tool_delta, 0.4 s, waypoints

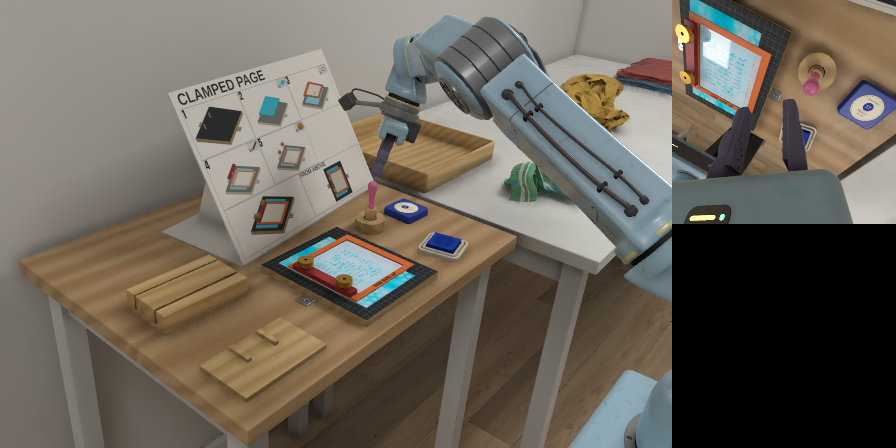R 95 450 1089, -30 93 -20, 8 24 97, 32. Camera 1383, 2 46 89, 100 -5 0

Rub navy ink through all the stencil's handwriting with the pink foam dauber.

R487555530507515427500
